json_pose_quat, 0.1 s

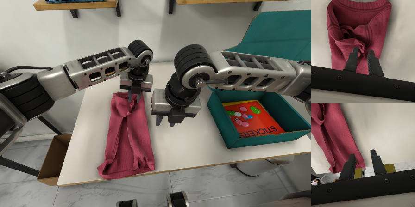R 326 -70 902, 9 17 -98, -9 -98 -18, 34. L 493 26 836, 4 20 -98, -10 -97 -21, 22. Base. Head -8 50. Camera 116 -11 1247, 64 -9 -77, -14 -99 0
{"right": {"position": [0.326, -0.070, 0.902], "rotation": [0.089, -0.994, 0.050, -0.043], "gripper": 0.034}, "left": {"position": [0.493, 0.026, 0.836], "rotation": [0.103, -0.993, 0.050, -0.016], "gripper": 0.022}, "base": [0.000, 0.000, 0.000], "head": [-0.139, 0.874]}

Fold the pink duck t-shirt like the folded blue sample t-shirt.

{"left": {"position": [0.489, 0.029, 0.849], "rotation": [0.097, -0.994, 0.050, -0.011]}}
